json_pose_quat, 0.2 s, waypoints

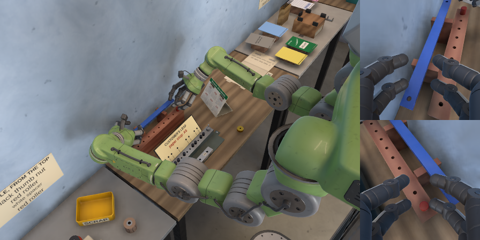R 688 -106 121, 36 61 -71, 86 -51 -1, 25, tips 18 -20 147, 18 20 146, -18 20 147, -18 -20 147. L 721 116 131, 36 -74 -57, -93 -33 -15, 30, tips 18 23 147, 18 -23 147, -18 -23 147, -18 23 147. Base. Camera 20 602 1078, 46 -50 -74, -77 -64 -5
{"right": {"position": [0.688, -0.106, 0.121], "rotation": [0.192, -0.805, -0.454, -0.331], "gripper": 0.025, "thumb": [0.018, -0.020, 0.147], "index": [0.018, 0.020, 0.146], "middle": [-0.018, 0.020, 0.147], "ring": [-0.018, -0.020, 0.147]}, "left": {"position": [0.721, 0.116, 0.131], "rotation": [0.209, 0.703, -0.539, 0.415], "gripper": 0.030, "thumb": [0.018, 0.023, 0.147], "index": [0.018, -0.023, 0.147], "middle": [-0.018, -0.023, 0.147], "ring": [-0.018, 0.023, 0.147]}, "base": [0.000, 0.000, 0.000]}

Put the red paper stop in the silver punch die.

{"right": {"position": [0.694, -0.107, 0.118], "rotation": [0.185, -0.807, -0.453, -0.331], "index": [0.018, 0.021, 0.146]}, "left": {"position": [0.730, 0.119, 0.128], "rotation": [0.205, 0.704, -0.538, 0.416], "middle": [-0.018, -0.023, 0.146], "ring": [-0.018, 0.023, 0.146]}}
